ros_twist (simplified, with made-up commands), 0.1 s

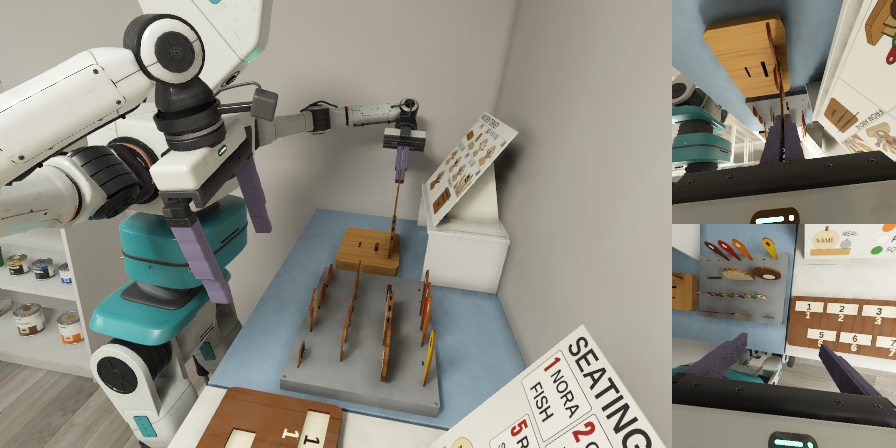R 314 -294 280, 17 25 -95, 3 -97 -25, 128. L 465 449 209, 5 -72 -70, 100 7 0, 3. Base. Camera 529 -724 531, -19 90 -39, 97 24 7

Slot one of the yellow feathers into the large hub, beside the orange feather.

right_twist: {linear: {x: 0.000, y: 0.000, z: 0.000}, angular: {x: 0.00, y: 0.00, z: 0.00}}
right_gripper: {position: 0.128}
left_twist: {linear: {x: 0.005, y: -0.010, z: -0.032}, angular: {x: 0.00, y: 0.00, z: 0.00}}
left_gripper: {position: 0.000}
cmd_vel: {linear: {x: 0.000, y: 0.000}, angular: {z: 0.00}}
